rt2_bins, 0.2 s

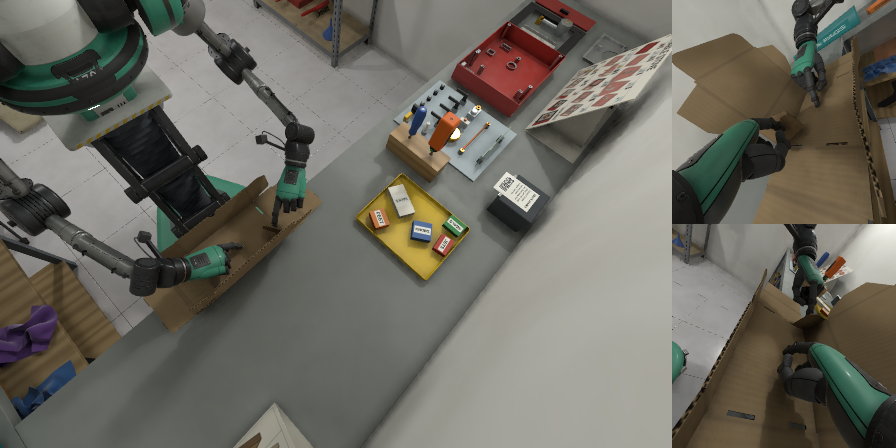R 467 -42 823, 1 11 -99, 18 98 11, 0, tips 33 78 94, 29 110 121, 5 41 64, -9 38 59, -22 38 54. L 469 182 848, 20 -28 -94, -58 74 -34, 0, tips 33 -78 94, 28 -109 121, 6 -40 64, -10 -38 58, -22 -37 54. Base. Camera 813 1 1673, -24 30 -92, 68 73 6

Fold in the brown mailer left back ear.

0 128 128 128 128 128 128 255 128 128 128 128 128 128 128 128 128 128 128 128 128 128 128 131 121 128 131 130 135 255 128 128 128 128 127 128 128 128 128 128 128 128 128 128 128 128 128 128
